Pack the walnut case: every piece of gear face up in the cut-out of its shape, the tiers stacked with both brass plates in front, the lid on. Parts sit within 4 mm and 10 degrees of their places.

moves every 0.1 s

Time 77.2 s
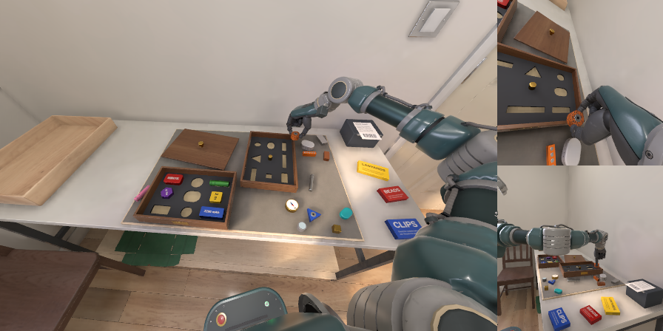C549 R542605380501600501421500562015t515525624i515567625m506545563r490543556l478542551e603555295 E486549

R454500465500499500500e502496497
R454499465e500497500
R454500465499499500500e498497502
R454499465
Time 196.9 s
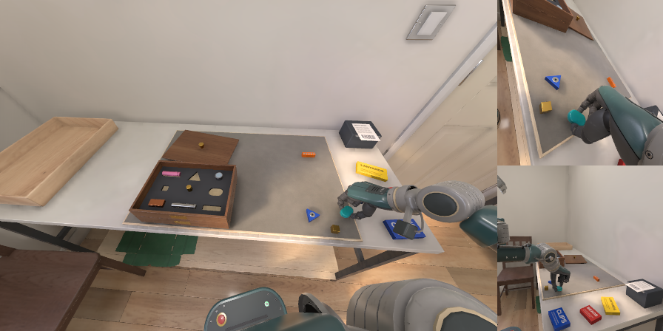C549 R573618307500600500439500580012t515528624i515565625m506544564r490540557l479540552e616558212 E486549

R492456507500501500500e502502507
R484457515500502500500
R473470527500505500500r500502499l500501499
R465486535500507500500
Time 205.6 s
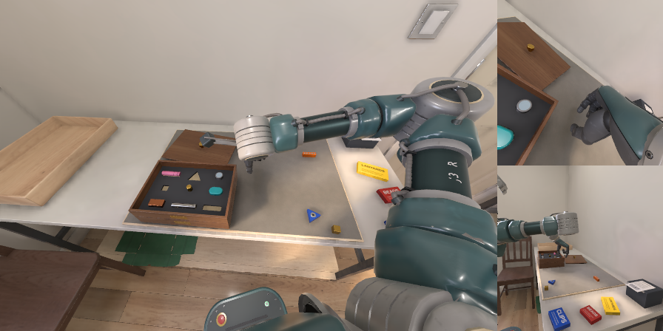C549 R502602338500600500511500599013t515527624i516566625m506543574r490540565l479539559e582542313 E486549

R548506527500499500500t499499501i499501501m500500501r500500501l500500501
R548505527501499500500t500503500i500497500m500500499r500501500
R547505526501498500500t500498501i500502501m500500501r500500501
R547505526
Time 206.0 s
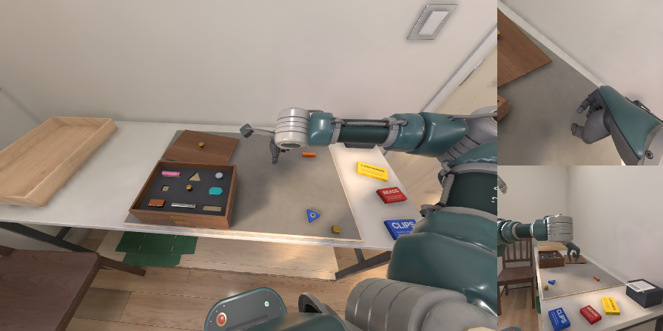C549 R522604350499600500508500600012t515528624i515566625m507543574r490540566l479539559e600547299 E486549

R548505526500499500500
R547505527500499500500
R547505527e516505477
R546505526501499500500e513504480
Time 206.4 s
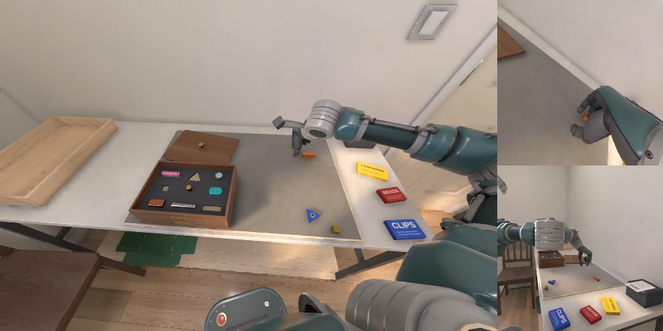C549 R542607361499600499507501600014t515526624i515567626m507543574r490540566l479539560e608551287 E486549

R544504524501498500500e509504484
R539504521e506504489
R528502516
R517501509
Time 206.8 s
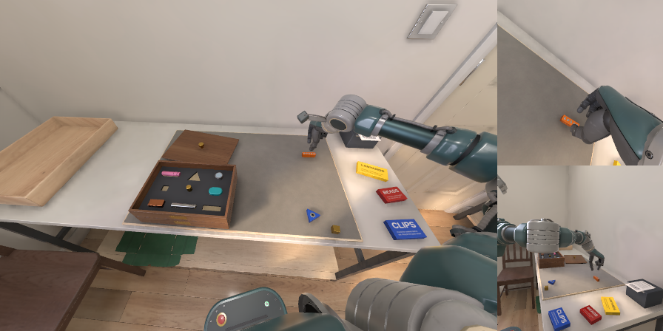C549 R558609371499600499505501600014t515526624i515567626m507543574r490540566l479539560e611552282 E486549

R507499503
R501499500
hold
hold
hold
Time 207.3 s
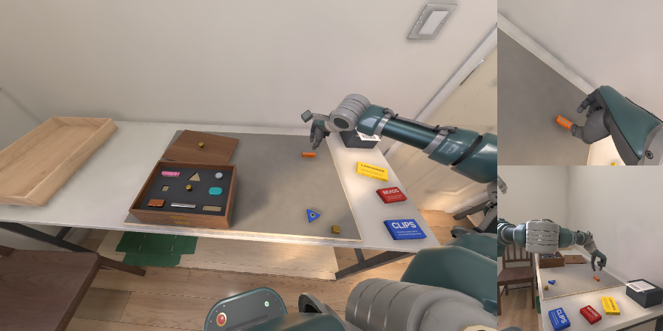C549 R560609372499600500505500600014t515526624i515567626m507543574r490540566l479539560e612552282 E486549

hold
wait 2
R499505499500499499500
R500513499
R500523498500499499500
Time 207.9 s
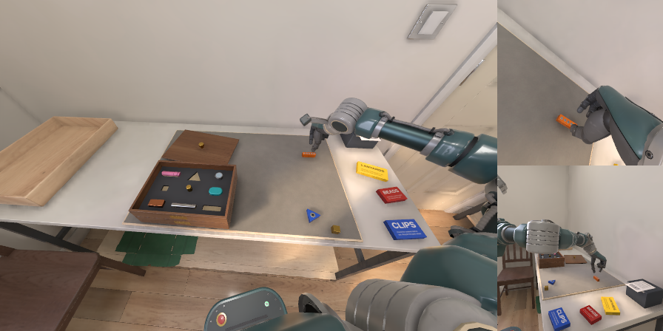C549 R560613372500600500504500600014t515526624i515567626m507543574r490540566l479539560e611553282 E486549

R500528498t500502500i500498500
R499525499
R499517499
R500508499
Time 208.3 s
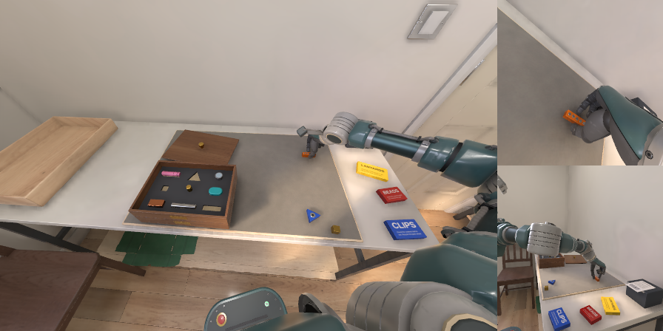C549 R560622372500600499503501600012t515528624i516566626m507543574r490540566l479539560e611554284 E486549

R500502499
hold
Rt500503500i500496500
Rt500505500i500494500
Ri500494500
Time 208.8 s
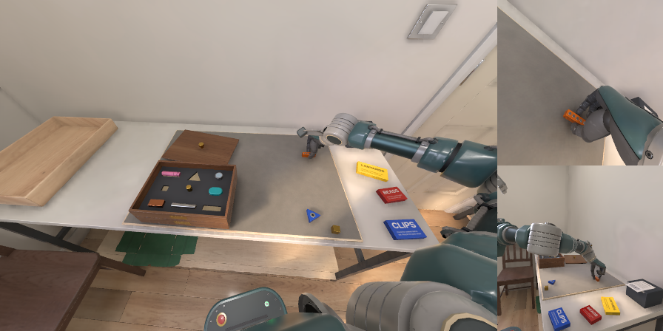C549 R560623372500600500504500600008t515530624i516563626m507543574r490540566l479539560e611554284 E486549

Rt500505500i501493500
Rt500505500i501493500
Rt500504499i501495498
Rt501510496i502489495m500500497r500500498l500500498
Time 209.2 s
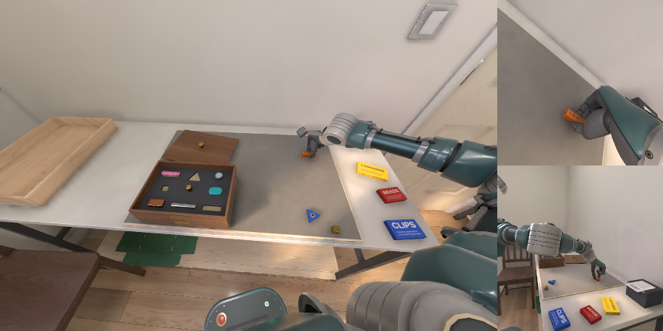C549 R560622372500600500504500600004t515532625i516559627m507543574r490540566l479539560e611554284 E486549

Rt502517494i503484493r500500497
Rt502518493i503484493m500500497l501500497
Ri502484494m500500497r500500497
Rt502517494m500500497r500500497l501501498
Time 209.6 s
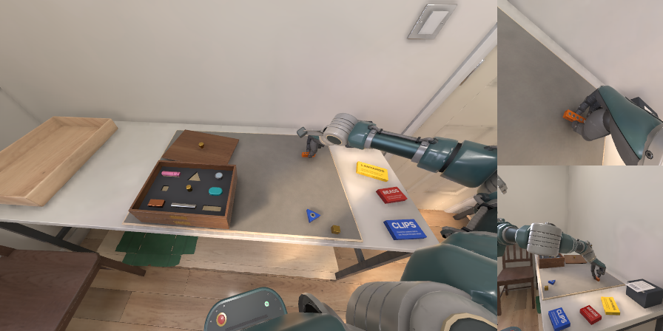C549 R560623372500600500504500600002t515534624i517558625m507544571r490540563l479539557e611554284 E486549

Ri501483494m500500497r500500497l501500498
Rm500500497r500500497l500500498
R499498498
R499493498i503483493m500500497r500501497l500500498
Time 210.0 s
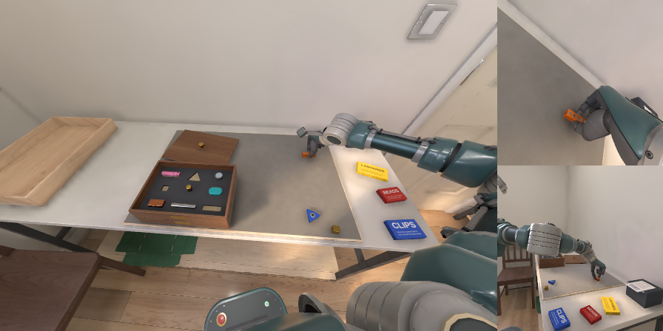C549 R560622372500600500504500600002t515534624i516558626m507544567r490540560l479540554e611554283 E486549

R499486499
R499472499m500500497l500501498
R498461498r499501498
R490455492
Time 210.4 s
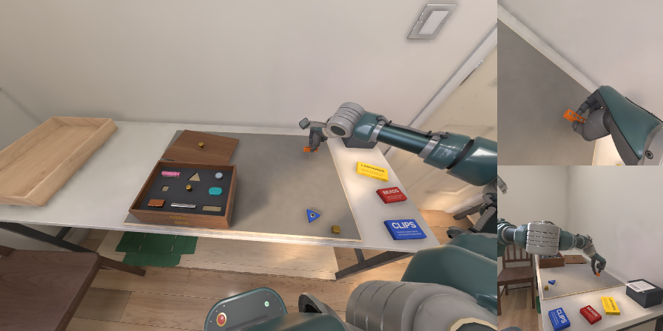C549 R560614372500600500504500600002t515534624i516558625m507544565r491541558l479540552e612553282 E486549

R478457484499500500500m500501498r499501499l500501499e498489501
R466471476497500500500
R457487470496500500500
R453498467496501500500t503516495r500502499
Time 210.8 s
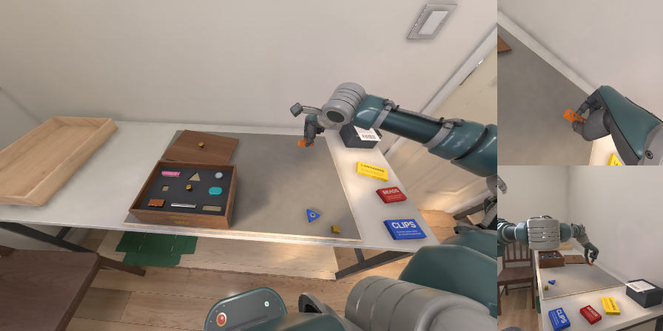C549 R548600363500600497504503600003t515534624i516558625m507545562r490542556l478541551e610549284 E486549

R453499466497501500500
R453500466497501500500
R453500466496501500500e482490524
R452499466496500500500e477487527
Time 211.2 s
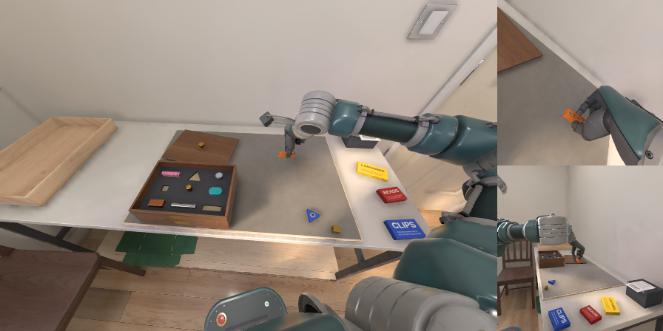C549 R531600350500600493505507600003t516533624i516558625m507545562r490543556l478541551e604546294 E486549

R452499466496500500500e475488528
R452499466496500501500e469488529
R453500466496501501500
R453499466497501500500
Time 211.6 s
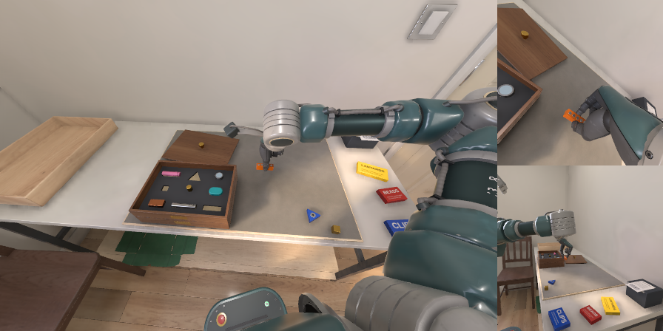C549 R509600334500599487506513599003t516533624i516558625m507545562r490543556l478541551e591541306 E486549

R453500466497501500500
R452499466496500500500
R453500466496500500500e448490524
R453499466496501501500e445489519
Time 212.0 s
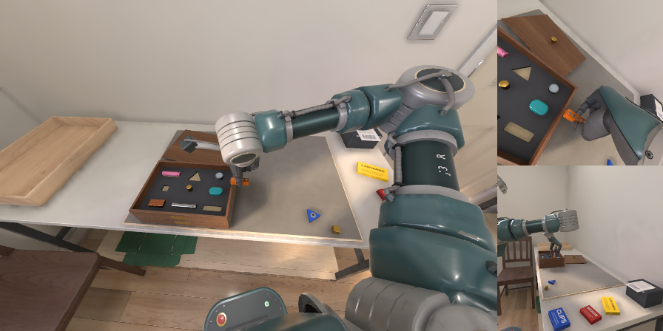C549 R489600320500598482507518598003t516533624i516558625m507545562r490543556l478541551e569537318 E486549

R454501467497501501500
R460506471497500500500
R468512476497500500500
R481516486
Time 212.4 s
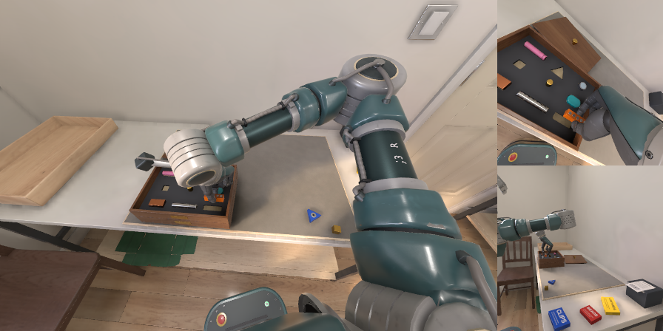C549 R473602308499598478508522597003t516533624i516558625m507545562r490543556l478541551e548536324 E486549

R492515494
R499509498
hold
hold
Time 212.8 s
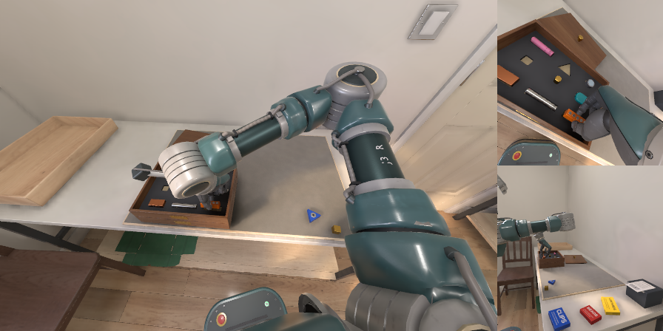C549 R471607306499597477508523597003t516533624i516558625m507545562r490543556l478541551e545539325 E486549

hold
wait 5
R500502499
R500505498
R500507498
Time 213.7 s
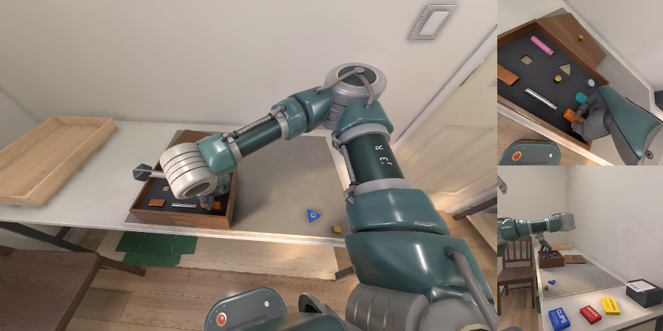C549 R471607307499597477508523597003t516533624i516558625m507545562r490543556l478541551e545540325 E486549

R500506499
R500505499
R499505499
R499503500
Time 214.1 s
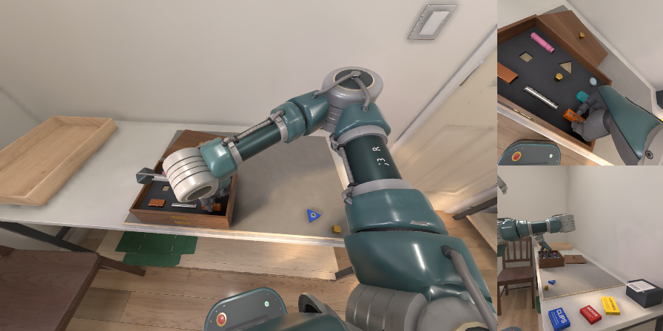C549 R472610306499597477508523597003t516533624i516558625m507545562r490543556l478541551e545541325 E486549

R499501501
R500500501
R500500501501500500500
R500500500503500500500
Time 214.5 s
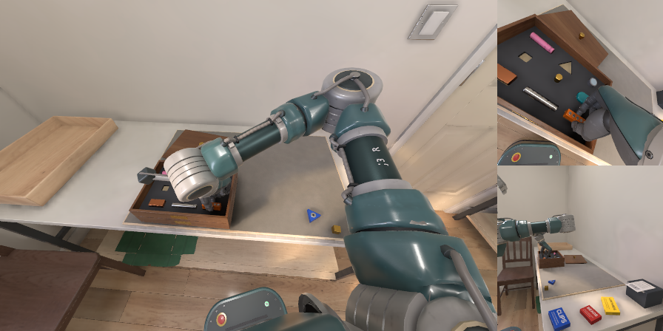C549 R472610307499597478508523597003t516533624i516558625m507545562r490543556l478541551e545541326 E486549

R499500498505500500500
R499500497508500499500
R499501496511500499500
R499501496510500499500
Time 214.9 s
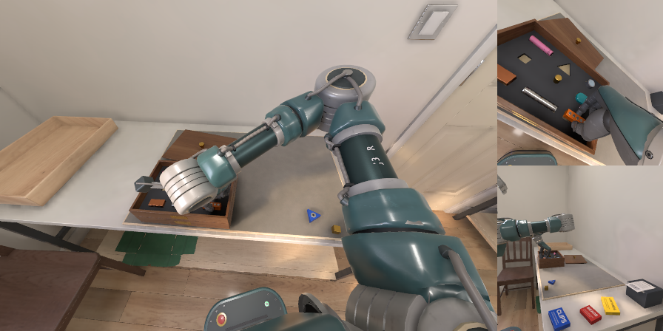C549 R472611307499599488508512599003t516533624i516557625m507545562r490543556l478541551e541540326 E486549

R499500497507500499500e488494499
R499500498
R499501497t501513496i502488496
R500501498501500500500t500504499i500496499
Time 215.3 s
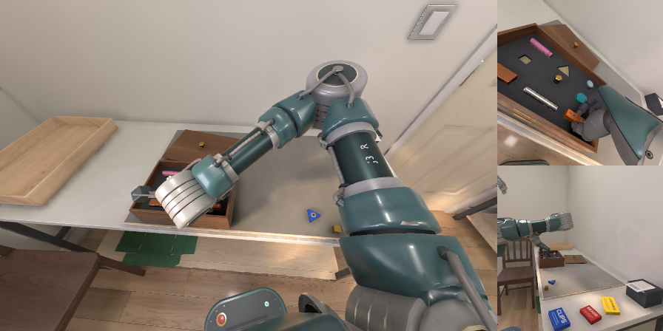C549 R471611307500600495508505600003t516533624i516558625m507545562r490543556l478541551e537539325 E486549

Rt500499500i500501500
Rt500499500i500501500
Rt500499500i500502500
Rt500498500i499503500
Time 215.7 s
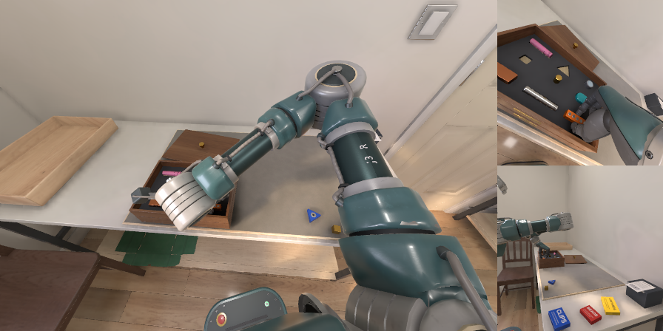C549 R472611306500600496508504600006t515530625i516558625m507545562r490543556l478541551e537539325 E486549

Rt500496500i499508500m500500502r500499501l500499501
Rt500495499i499509500r500499502l500499504
Rt500498500i499510501m500500505r500498506l500499503
Ri499508501m499499508r500499504l501499506
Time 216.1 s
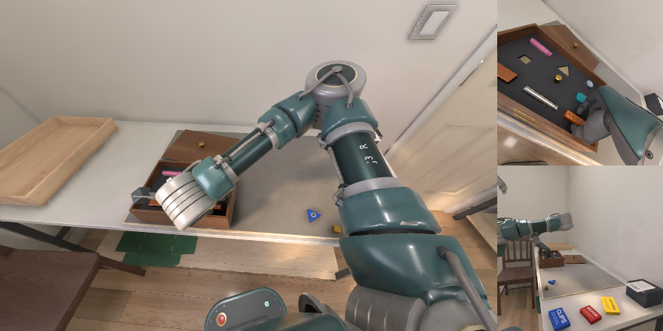C549 R472611306500600495508505600012t515527624i515565625m507545565r490542558l478540554e537539325 E486549

Ri499507501r500499507
Rm500500504r500499505l501499504
Rm500500502
Rt500501500i500503500m500500503r500500502
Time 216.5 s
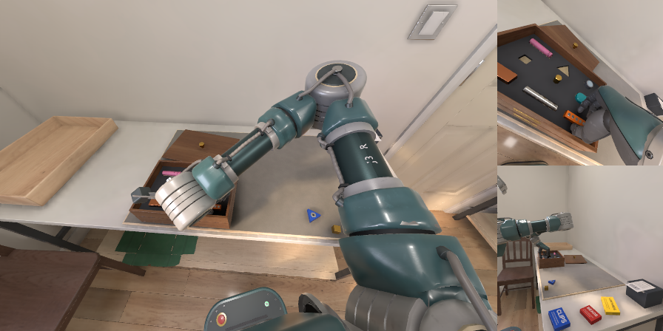C549 R472611306500600495508505600013t515527624i515568625m506544571r490540565l479539559e537539326 E486549

Rt500505499i500496499m500500502r500501500
R499500499t500510497i501491498m500500498r500500497l500500498
R499496498t501514496i502486497r500500497l501500497
R499490498t501512496i502488497m500500497r500500497
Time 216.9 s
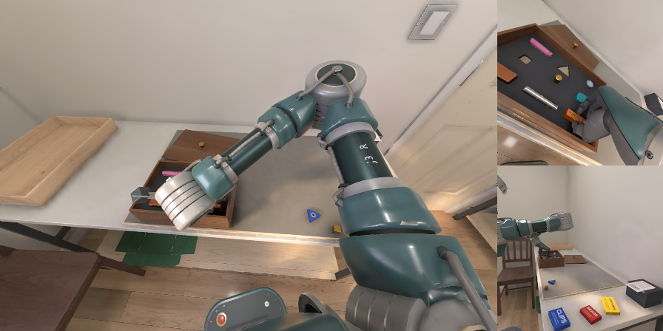C549 R472610306500600495508505600002t515535622i516562624m506543571r490540563l479539557e537538325 E486549

R499482499t501505499i501496499m500500497r500500497l501501497
R501476501500499500500t499494502i499504502l500500498
R512476511500494500500t499490503i498508503m500500499r500500499l501500500
R525481522500488501500t499487502i498510502m500500502r500500502l500500502
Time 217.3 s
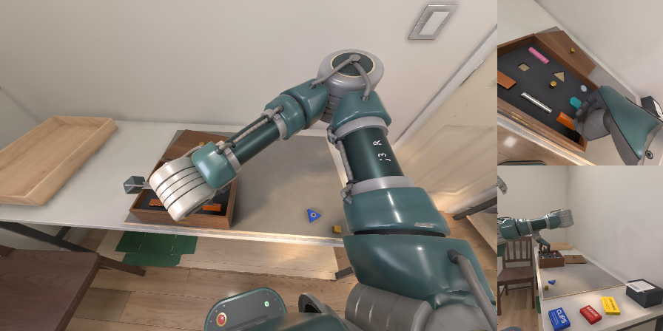C549 R474602308500600495504505600001t515536623i516560624m506544568r490540561l479539555e544534324 E486549

R535491531500484501500t500488502i499509501m500501504r500500504l500500504e576501487
R539500535500482501500r500500504e579508479
R539504536501481500500m500500502r500500502
R539504535501481500500m500500502r500500502l500500501
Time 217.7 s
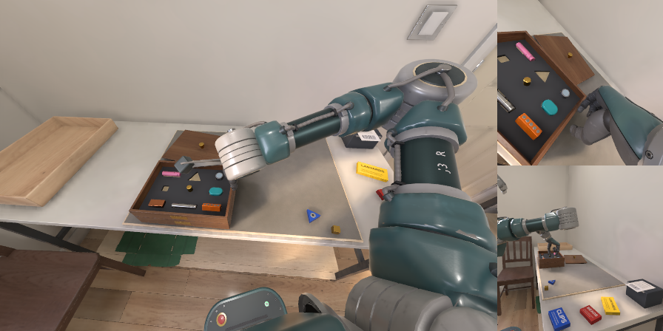C549 R489601323500600495479505598017t515525624i515569625m507544572r490540565l479539559e575537316 E486549

R540504532501481500500i500501500l500500501
R540504528501481501500
R540504520501480501500m500499501
R540504513502480501500
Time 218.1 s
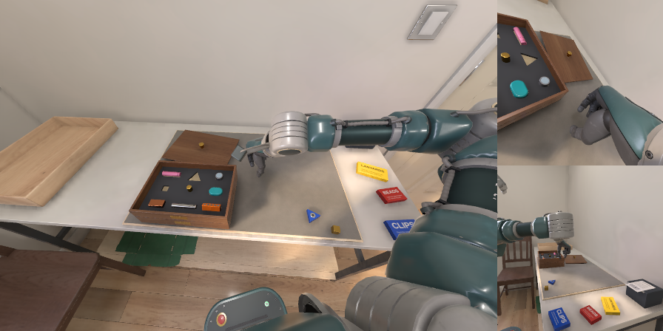C549 R503602334500600496456504590018t515524625i515570625m507544573r490540566l479539560e599545299 E486549

R541504504502481500500
R541505496501481500500
R541505485500481500500
R541504477501481500500
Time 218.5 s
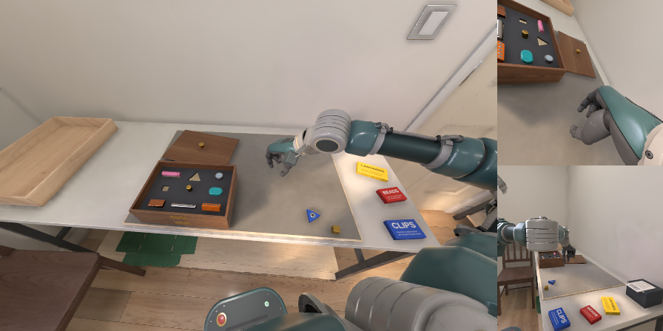C549 R521604335500600497433502574018t515524625i515570625m507543574r490540566l479539560e613552279 E486549

R540503468501481500500
R538504461501481500500e517521437
R537504458500482500500e512524437
R536504456500483500500
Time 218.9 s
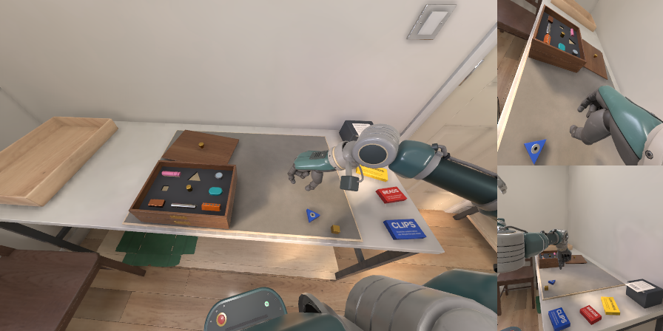C549 R537606322500600499416501554018t515524625i515570625m507543574r490540566l479539560e621560253 E486549

R537504456500483499500
R536504456500483499500e496521439
R534503459500484499500e492520445
R530503464500485499500
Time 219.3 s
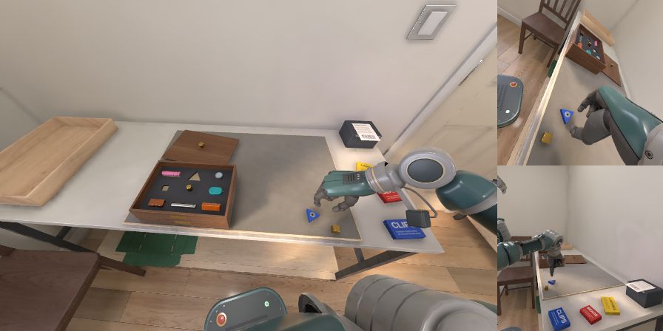C549 R553607304500600500406500533018t515524625i515570625m507543574r490540566l479539560e619569228 E486549

R522503474500489499500
R514502484499493499500
R507501492
hold
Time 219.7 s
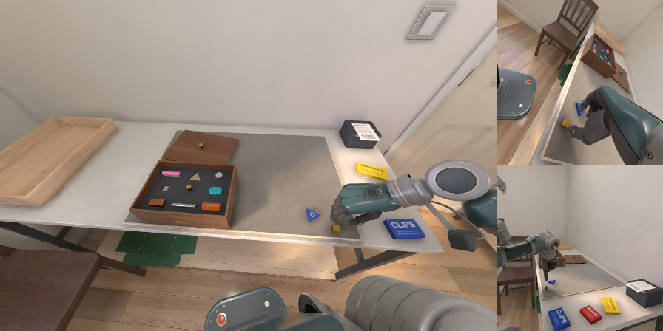C549 R562608294501600500402500520018t515524625i515570625m507543574r490540566l479539560e617571219 E486549

hold
hold
hold
hold
R499500501
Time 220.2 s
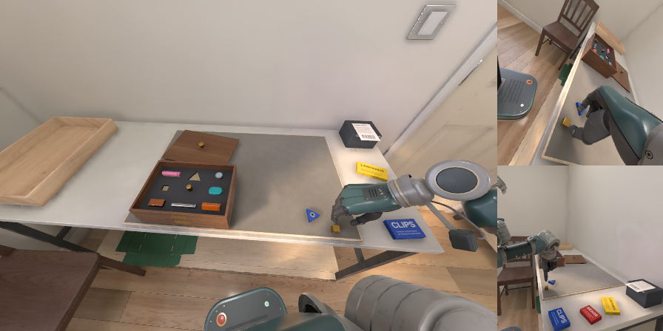C549 R562608294501600500402501520018t515524625i515570625m507543574r490540566l479539560e617571219 E486549

hold
hold
hold
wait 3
R499506500500499500500
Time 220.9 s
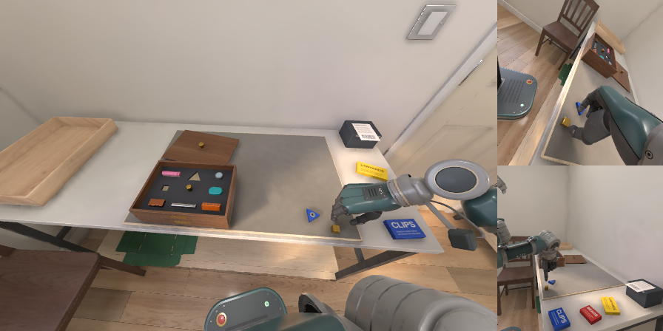C549 R562608294501600500402501520018t515524625i515570625m507543574r490540566l479539560e617571219 E486549

R498513500
R498522500500499500500e499503498
R499528500t500502500i500498500e499503496
R499525500t500504499e499502498
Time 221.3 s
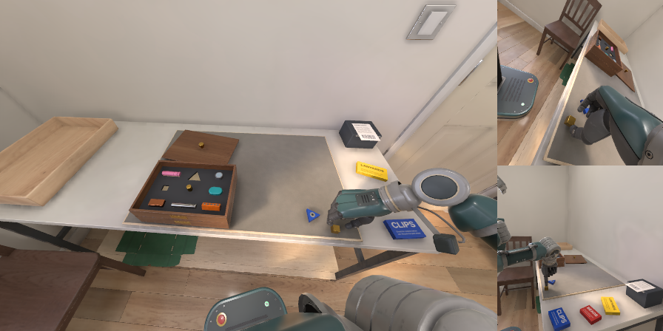C549 R562617294501600500402501518017t515524625i515570625m507543574r490540566l479539560e617572219 E486549

R499518500t501510498i501492499m500500498r500500498l500500498
R499509500501499500500t500502500i500499500m499500500r499500500l501500500
Rt500505499i500495499m500500499r500500499l500500499
R499500500500500500500t499495501i499503501m500500501r500500501l500500501
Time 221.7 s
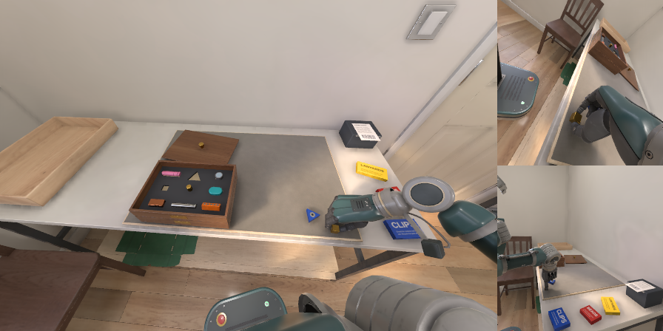C549 R562622295501600501402500518009t516530624i516565625m506543573r490540565l479539559e616572218 E486549

Rt499500501i499500501
Rt499502501i500495501
Ri500495500
Rt500506500i501493500
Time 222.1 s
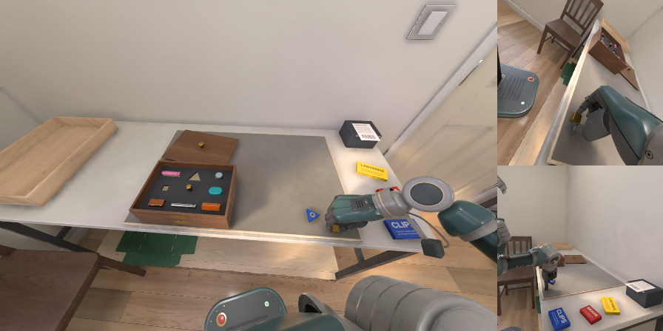C549 R561622295500600500402500518007t515531625i515563626m507543574r490540566l478539560e617571219 E486549

Rt500502499i500497499
Rt501508497i501491497m500500499r500500499l501500499
Rt502514495i503485494m500500497r500500497l501500497
Rt502518494i503482494
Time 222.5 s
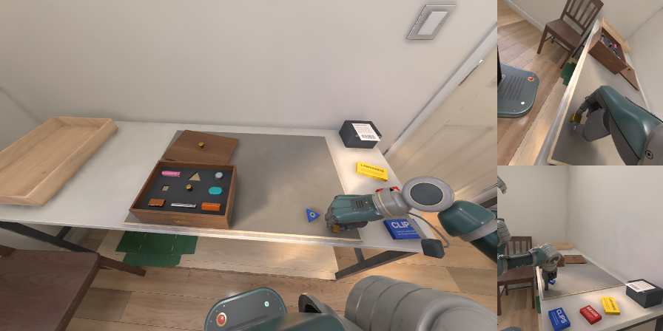C549 R561622295501600500402500518005t515531624i516561625m507543573r490540565l479539558e617571219 E486549

Ri503483494m500500497r500500497
Ri502484494m500500497r500500497l501500498
Rm500500497l501501498
Rm500500497r500500497l500500498
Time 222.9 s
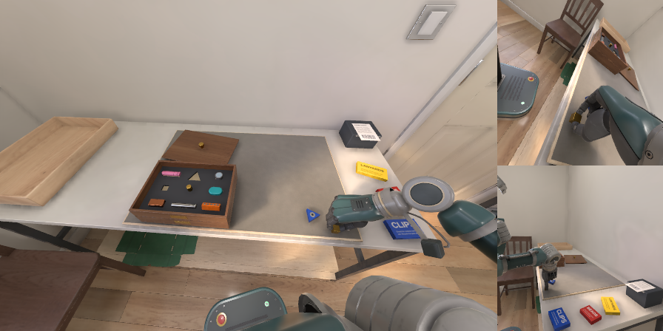C549 R561622295501600500402500518005t515532624i516560625m507543569r490540561l479540555e617571219 E486549

Rm500500497r500500497l500500498
R499498500
R499494500m500500497r500501497l500501498
R499487500
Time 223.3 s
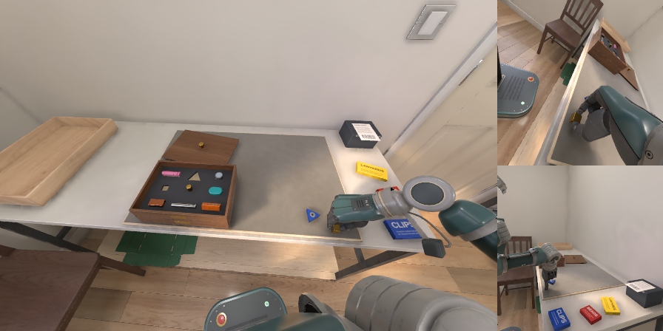C549 R561621295500600500402500518005t515532624i516560625m507543566r490540558l479540553e617571219 E486549

R499474500
R497461501m500501498r499501499l500501499e501502505
R489455506
R479457513
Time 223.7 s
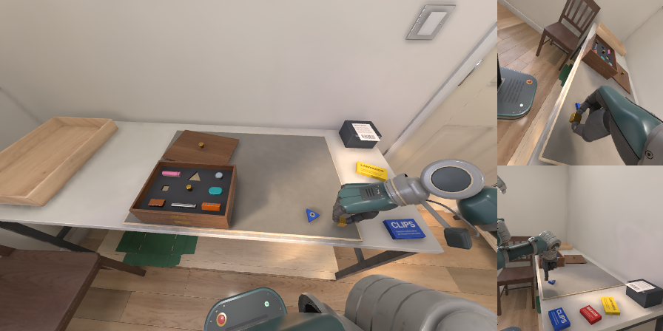C549 R560607296501600501402501518005t515532624i516560625m507544563r490541557l478541552e617571222 E486549

R466472521500499500500m500501499r500502499l500501499
R457488528
R452497530500499500500
R451499531500499500500
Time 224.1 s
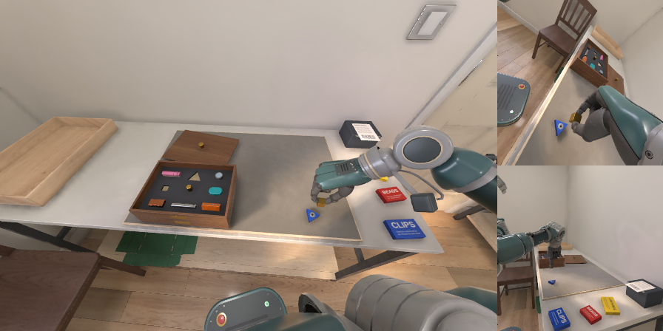C549 R544599306501600500401501517006t515532624i516560625m507545562r490543556l478542551e621563245 E486549

R450500530
R451500530
R451500530501499501500
R451500530
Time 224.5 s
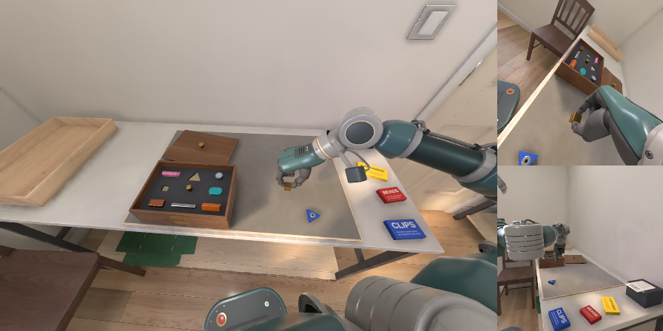C549 R523599318501600500401501515006t515532624i516560625m507545562r490543556l478542551e616553273 E486549

R451500529501499500500e470479556
R450500528
R449500524501499500500
R447501520
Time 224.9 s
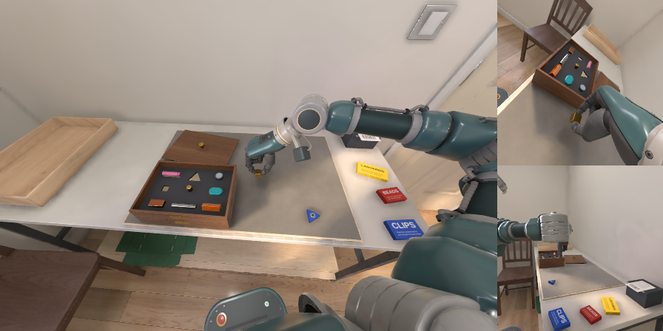C549 R503599329501600500401501513006t515532624i516560625m507545562r490543556l478542551e601545296 E486549

R446500515e456488540
R444499510501499500500e454487536
R444499504e454489531
R443499499501499501500e454492527
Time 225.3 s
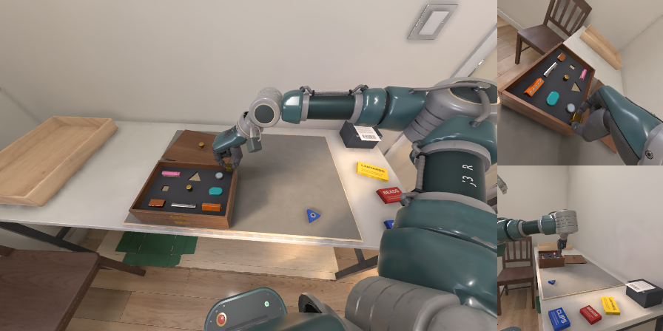C549 R480599334501600500401501512006t515532624i516560625m507545562r490543556l478542551e582539312 E486549

R444500494501499501500e453492523
R444499490501498501500e451493520
R445499486e450493516
R445499484500499500500e449494513
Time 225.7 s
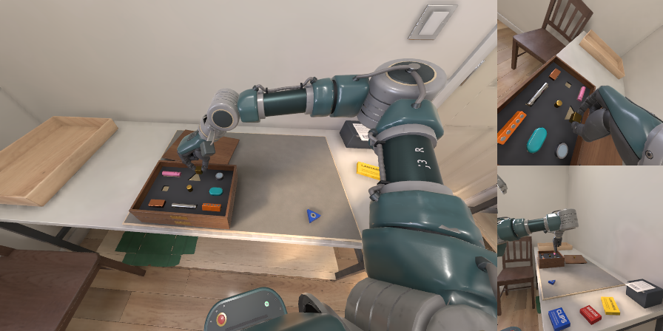C549 R456599331500600500400500510006t515532624i516560625m507545562r490543556l478542551e561536321 E486549

R445500483500499500500e448496510
R447501484e449499507
R456508486501499501500e457502504
R467515489e467505502
